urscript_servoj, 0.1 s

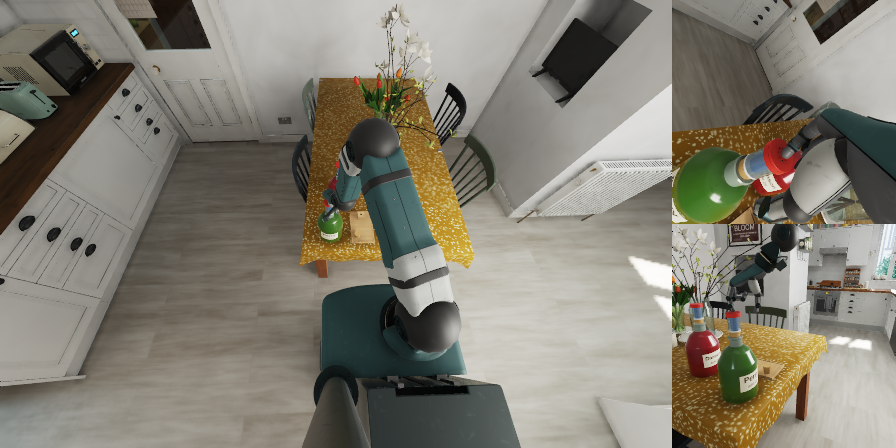R joints -18 57 110 -27 -15, 580 171 319, 13 -12 -98, 87 49 5, 37, tips 15 10 124, 14 81 125, 7 43 74. Torso joints 981. Camera 1 169 1150, 50 -1 -86, -3 -100 0
servoj([-0.3075, 0.9875, 1.9112, -0.4699, -0.2550])
rq_move(157)
set_thumb([0.015, 0.010, 0.124])
set_index([0.014, 0.081, 0.125])
set_middle([0.007, 0.043, 0.074])
set_torso([0.981])

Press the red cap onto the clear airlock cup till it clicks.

servoj([-0.3034, 0.9772, 1.8965, -0.3943, -0.2627])
rq_move(94)
set_thumb([0.015, -0.003, 0.124])
set_index([0.020, 0.104, 0.125])
set_middle([0.007, 0.044, 0.074])
set_torso([0.980])
